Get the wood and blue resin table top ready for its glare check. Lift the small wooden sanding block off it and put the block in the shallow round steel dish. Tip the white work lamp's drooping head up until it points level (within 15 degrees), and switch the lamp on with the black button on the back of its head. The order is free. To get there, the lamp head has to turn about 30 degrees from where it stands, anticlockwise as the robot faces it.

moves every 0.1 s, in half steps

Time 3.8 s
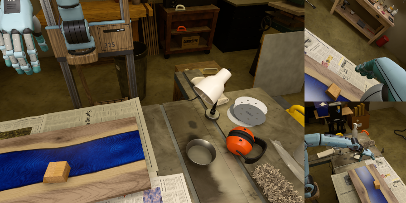C541 R425558361500600500521500402096t515488623i521606624m504606625r487607622l472604602e403483479

R501498502
R498516494t500503501i500497501m500496500r500496500l500497501
R496542480500502500500i500498501m500499500l500497502
R492574465500504500500t500511503i500495502m500497501
R491596455500506500500t500502501i500498501m500498500r500499500l500501500
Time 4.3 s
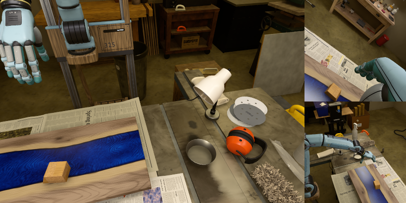C541 R424565357500600500519500402093t515494625i521602626m504604626r488603622l472602604e404483475

R489608449500506500500t500505501i500497501l500499500
R489614447500508500500t500511502i500494502m500496500
R488614445t500499500i500502499m500501500
R488616445498508501500t500494499i500503499m500501500
R488616445m500501500
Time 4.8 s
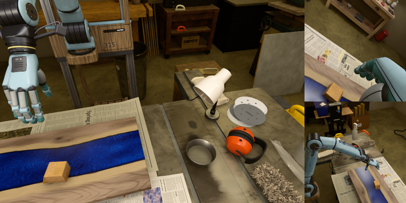C541 R422589345500600500515500401093t515494625i521601625m504602626r488602622l473598606e407488456

R488616445498506501500
R488616445500506500500
R489616447500506500500
R489616449500506500500
R491616453498508501500
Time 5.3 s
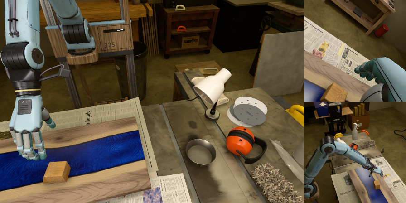C541 R420613334500600501511501401095t515492624i521602625m504602626r488602622l473598606e408498435

R493604460
R493590469498506501500
R494562481
R497534490
R499512498500502500500
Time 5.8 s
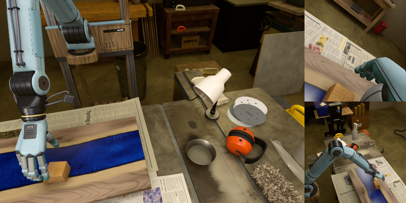C541 R419628328500600500508500400095t515492624i521602625m504602626r488602622l473598606e409508422

hold
hold
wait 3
R499494504
hold
hold
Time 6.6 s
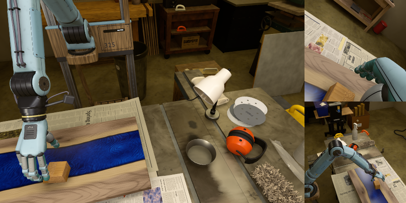C541 R419628328500600500507500400095t515492624i521602625m504602626r488602622l473598606e409508422

hold
R501502502t500501500i500499500l500501500
R501528502t500505500i500496500m500497500r500496500l500495502
R501556502499500498500t500508500i500493500m500493500r500493500l500492503
R501570502t500510500i500491500m500491500r500490500l500492503
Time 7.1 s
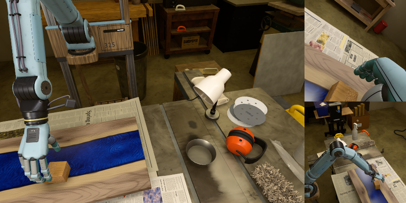C541 R419633328500600500507500400083t515498624i521596626m504597626r488597622l473592608e408510420

R501568502t500510500i500490500m500490500r500490500l500493502
R502554501t500510500i500490500m500489500r500489500l500492501
R501540502t500511500i500489500m500489500r500489500l500490500
Rt500511500i500489500m500489500r500489500l500490500
R501508502t500511500i500489500m500489500r500489500l500497500
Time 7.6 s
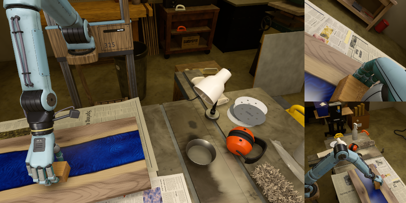C541 R419643328500600500507500400051t515514624i521579626m504580626r488580622l473578609e407516414

Rt500501500i500499500m500499500r500495500l500499500
Rt501507499i500498499m500500499r500499500
Rt501516498i500494499m500499499r500498500
Rt501521497i500490499m500496499
Rr500497499
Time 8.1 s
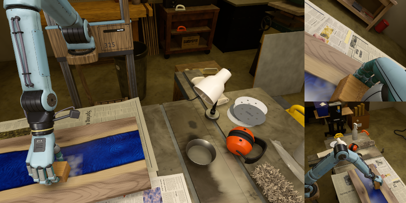C541 R419643328500600500507500400047t516517624i521579625m504579625r487578622l473578609e407516413

Rt500521496i500486498m500492499l500497500
R503486503l500496500
R506464505
R523438508500496500500
R549420513500492500500
R581428520500482500500
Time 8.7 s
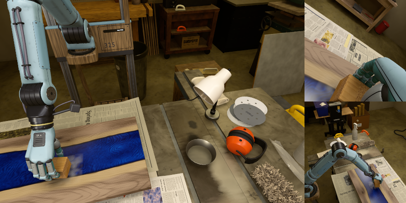C541 R422636329501600500509500400047t516517625i521578625m504578625r487578621l472574609e409512418

R608450527498474501500
R623474531500470500500
R632490533500466500500
R635496534500466500500
R635498534500466500500
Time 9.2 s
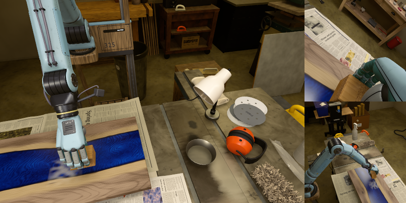C541 R444630334500600500527500404047t516516625i521578625m504578625r487578621l472574609e416509423

R637498534500466500500
R637498534500466500500
R635500534500466500500
R635500534500466500500
R634498532500466500500
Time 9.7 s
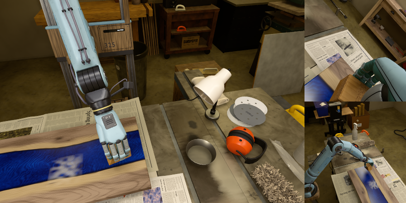C541 R474630342500600500551500414047t516517625i521578625m504578625r487578621l472574609e425511422

R635498534499466498500t499521495
R635498534499466498500
R635500534499466498500
R637498534500466500500
R635500534500464500500
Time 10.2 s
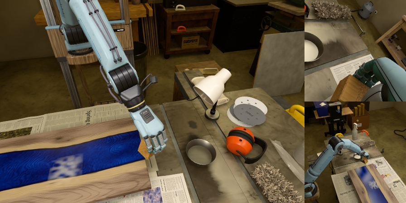C541 R502631349500600500570500429047t515516624i521578625m504578625r487578621l472574609e434516420

R635498534500466500500
R635500534499466498500
R633506535499466498500
R630520533499464498500
R621538530500464500500
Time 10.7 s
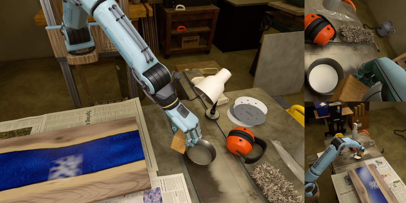C541 R530632355500600500586500449047t515516624i521578625m504578625r487578621l472574609e444526416

R606556528500464500500
R583564522499468498500
R559562516499474498500
R536546510499482498500
hold
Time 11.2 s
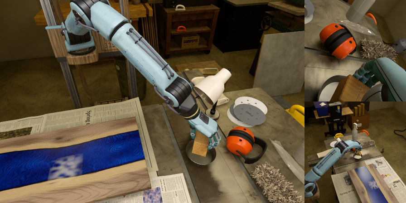C541 R547644360500600500595501468047t515516624i521578625m504578625r487578621l472574609e451543409

R505508503
R501500502
hold
hold
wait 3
R496496501
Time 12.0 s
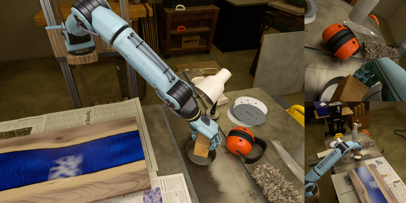C541 R547646360500600500595500470047t515516624i521578625m504578625r487578621l472574609e451544409

hold
Rt501522496i499487498r501497500
hold
hold
R501524504
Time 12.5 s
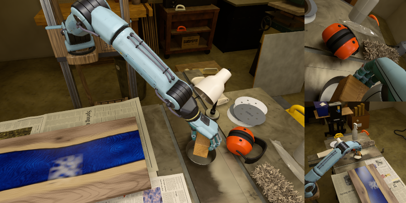C541 R547646360500600500595500470047t515516624i521578625m504578625r488578622l472574609e451544409

R503548503
R503562503
R502554501
R501542502
R501530502
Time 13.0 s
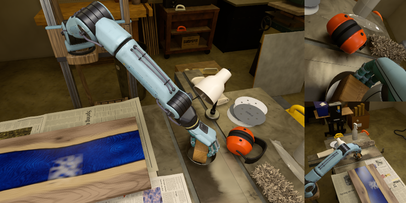C541 R548656360500600500595500470047t515516624i521578625m504578625r488578622l472574609e453551406

hold
hold
R499502502
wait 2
R499502502t501511498i500494499m500497499r500499500
R499504502t501500500i500499500m500499500r500499500
Rt500499500i500501500m500501500r500501500l500501500
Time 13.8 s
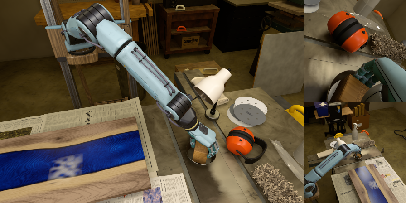C541 R548658360500600500595500470048t515515624i521578625m504578625r488578622l472574609e454553406

R499504502
Rt499500500i500501500m500502500r500502500l500502500
R499494502i500502500r500502500l500502500
R499478502t500496500i500505500m500505500r500505500l500506500
R499456502t500492500i500508500m500508500r500508500l500511500
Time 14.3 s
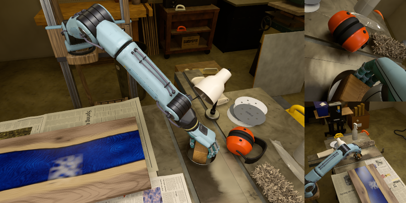C541 R548658360500600500595500470053t515513624i521581625m504581625r488581622l472577609e454552406

R499426504t500491500i500509500m500509500r500509500l500514499
R501400510498502501500i500505500
R502380520495508506500i500502500
R505368532490512509500
R508364543487516512500
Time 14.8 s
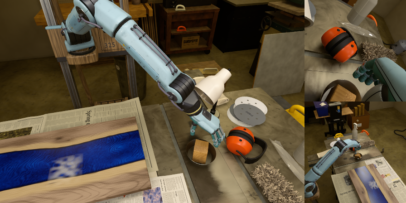C541 R548639362498600498594501467071t514504624i521589625m504590625r488590622l472591608e454538414

R511364551485518513500e550390629
R518370562485518515500t501501500
R525376572485520515500
R531386585485520515500
R537394593485518513500
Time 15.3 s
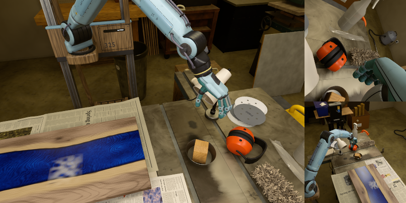C541 R552614374488599489589506454070t515504624i521589625m504590625r488590622l472591608e464518441

R544406602485518513500
R550418608485518513500
R555428613485518515500
R559438618485516515500
R562450622485518515500
